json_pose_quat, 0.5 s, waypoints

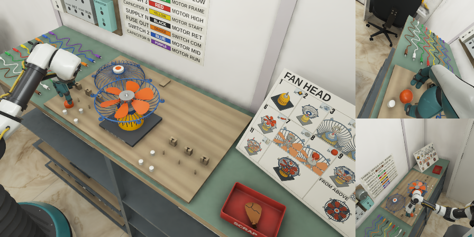R 461 -200 56, 0 0 -100, 43 90 0, 41, tips 15 19 124, 24 75 125, 6 75 125, -10 41 66, -21 39 60. Base. Camera -34 -890 731, 62 29 -72, 44 -90 1
{"arm": {"position": [0.461, -0.200, 0.056], "rotation": [0.001, -0.220, -0.976, 0.001], "gripper": 0.041, "thumb": [0.015, 0.019, 0.124], "index": [0.024, 0.075, 0.125], "middle": [0.006, 0.075, 0.125], "ring": [-0.010, 0.041, 0.066], "little": [-0.021, 0.039, 0.060]}, "base": [0.000, 0.000, 0.000]}

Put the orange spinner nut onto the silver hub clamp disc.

{"arm": {"position": [0.461, -0.199, 0.028], "rotation": [-0.001, -0.219, -0.976, -0.002], "gripper": 0.042, "thumb": [0.015, 0.018, 0.124]}}
